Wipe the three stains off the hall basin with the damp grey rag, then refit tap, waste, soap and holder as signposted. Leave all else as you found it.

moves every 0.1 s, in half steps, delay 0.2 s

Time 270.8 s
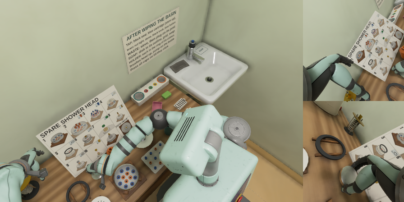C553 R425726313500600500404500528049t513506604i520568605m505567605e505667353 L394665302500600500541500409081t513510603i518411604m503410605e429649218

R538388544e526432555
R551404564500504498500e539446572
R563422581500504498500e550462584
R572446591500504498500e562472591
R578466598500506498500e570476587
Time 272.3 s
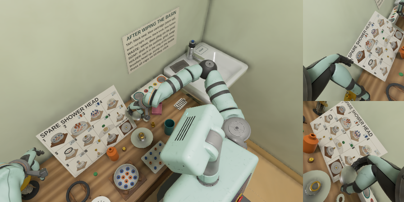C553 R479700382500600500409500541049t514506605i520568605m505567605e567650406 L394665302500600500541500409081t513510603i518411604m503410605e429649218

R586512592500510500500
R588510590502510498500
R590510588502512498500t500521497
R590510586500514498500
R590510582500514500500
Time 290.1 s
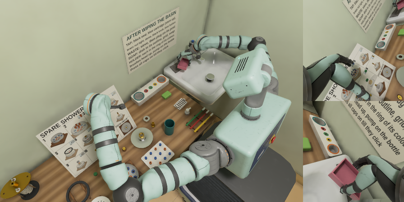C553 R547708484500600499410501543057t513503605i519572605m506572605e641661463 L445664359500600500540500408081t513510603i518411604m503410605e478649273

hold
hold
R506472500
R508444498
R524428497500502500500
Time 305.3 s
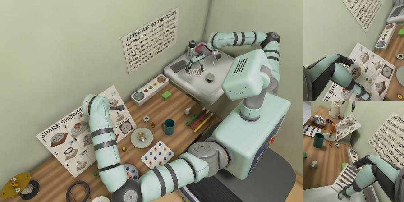C553 R559689448499598483400500507078t512493604i518584606m503583605e658650455 L445665358500600500540500408081t513510603i518411604m503410605e478649274

R540494556500554500500
R538494558500554500500
R535494560502552500500t502517503i499492502
R533494562502552500500
R531494563500552498500
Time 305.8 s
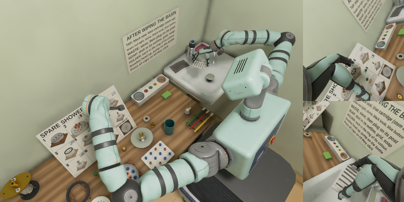C553 R570688465491598485417501555078t512493604i518584606m503583605e668646449 L445665358500600500540500408081t513510603i518411604m503410605e478649274

R529494563500552498500
R527494565502552500500t500517502
R523494567502552500500
R521494569500550500500
R519494571500550500500
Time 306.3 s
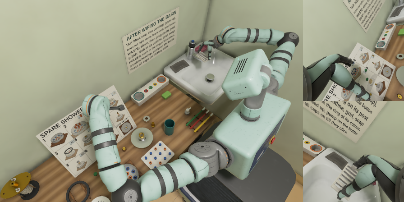C553 R577687481485598490449501586078t513493604i517584606m503583605e669646448 L445665358500600500540500408081t513510603i518411604m503410605e478649274

R517494571502550498500e463504522
R515496571502550498500t499516502m501494501
R513494573502550500500
R513494573502550500500
R515498573500550498500
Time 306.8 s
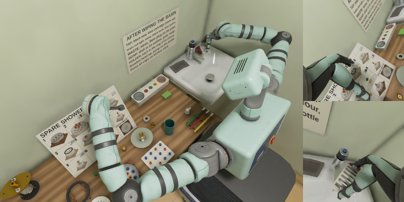C553 R582686503482598499500501600078t513494604i517584606m504583605e660648454 L445665358500600500540500408081t513510603i518411604m503410605e478649274

R513502573500550498500
R511504573502550498500
R511512573502548498500
R511522573502548500500
R511538565502544500500
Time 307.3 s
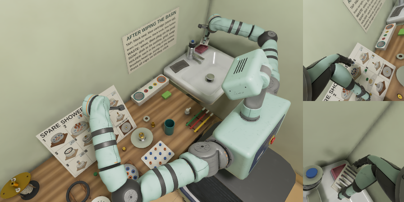C553 R586687525484599507546501589078t512494604i517584606m504583606e644651461 L445665358500600500540500408081t513510603i518411604m503410605e478649274

R510552554502538500500
R505558534502524498500
R501558516500512498500
R502542504
R502524498
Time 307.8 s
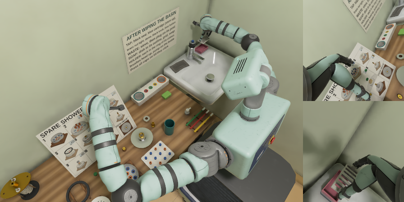C553 R589700540488599512573500569078t512494604i517584606m504583606e629659463 L444665358500600500540500408081t513510603i518411604m503410605e478649273

hold
R500500498
R500498498
hold
hold
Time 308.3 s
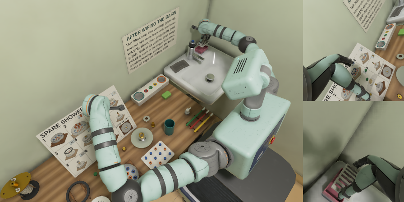C553 R589706540488599512573500568078t512494604i517584606m504583606e629660464 L445665358500600500540500408081t513510603i518411604m503410605e478649273

hold
hold
hold
R500496496
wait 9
R502514496500502500500
R502530496500502498500
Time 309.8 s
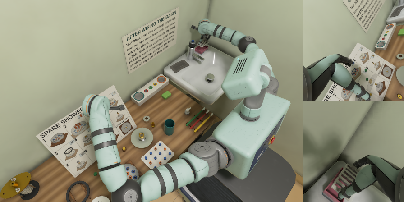C553 R589705540488599512573500568078t512494604i517584606m504583606e629660464 L445665358500600500540500408081t513510603i518411604m503410605e478649273

R502534498500500496500
R502532500
R500526498
R502516496
R502506498502502500500
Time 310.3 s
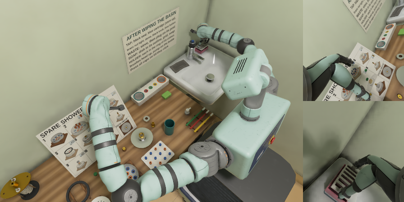C553 R589713540490599512574499567078t512494604i517584606m504583606e628664464 L445665358500600500540500408081t513510603i518411604m503410605e478649274

hold
R502496498500500500500
hold
hold
R502498498
R502502498
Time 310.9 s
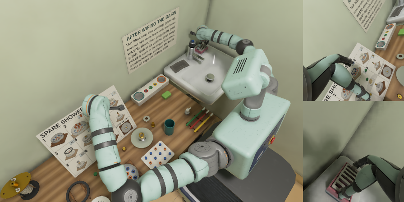C553 R589716540491599512574499567078t512494604i517584606m504583606e627665464 L445665358500600500540500408081t513510603i518411604m503410605e478649273

hold
hold
hold
R502496496t500508501i500496501m500497500
Rt500501500i500501500m500499500
Rt500499500m500501500
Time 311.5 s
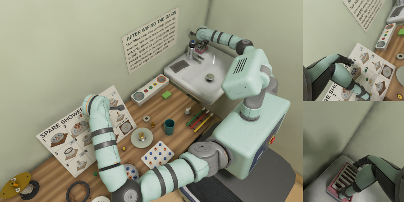C553 R589716540490599512574499567078t512493604i517584606m504583606e627665464 L445665358500600500540500408081t513510603i518411604m503410605e478649273

Rt500499500i500502499m500502500
Rt500499500m500503500
Rt500499500m500503500
Rt500499500m500503500
hold
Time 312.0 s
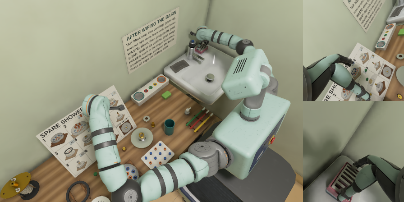C553 R589716540491599512574499567081t512489603i518584606m504586606e627665464 L445665358500600500540500408081t513510603i518411604m503410605e478649273

Ri500503499
Rt501500500i500505499m500501500
hold
Ri500504499m500502500
Ri500502499
